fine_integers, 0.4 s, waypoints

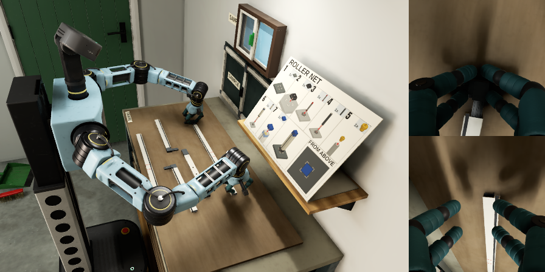R 582 -284 70, 28 30 -91, -96 8 -26, 36, tips 18 -26 131, 19 26 131, -19 27 131, -19 -26 131. L 568 268 33, -6 33 -94, 98 18 0, 3, tips 19 11 128, 19 -8 127, -19 -18 130, -19 19 130. Base. Camera 122 -1026 937, 30 74 -60, 94 -34 6
58181,-28432,7045,-18874,19596,381,3583,1841,-2598,13097,1857,2605,13116,-1857,2666,13134,-1857,-2618,13113,56820,26758,3309,-18327,-21963,-3223,280,1892,1135,12846,1857,-765,12675,-1857,-1821,13002,-1857,1877,13031,0,0,0

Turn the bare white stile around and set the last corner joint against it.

58211,-28334,7052,-18882,19591,383,3594,1841,-2560,13099,1857,2631,13122,-1857,2660,13139,-1857,-2587,13102,56813,26763,3253,-18330,-21951,-3203,2366,1892,2249,13047,1857,-2185,12993,-1857,-2125,13004,-1857,2176,13032,0,-2,0
